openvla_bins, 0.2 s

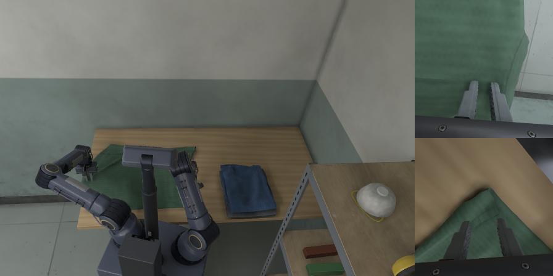R -112 302 1863, -8 71 70, -56 54 -62, 36. L -676 232 1968, -7 71 70, -99 4 -14, 16. Base. Camera 1603, 8 -71 -70

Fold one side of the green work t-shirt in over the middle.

125 131 132 130 109 110 83 128 128 128 128 128 128 36 128 128 128
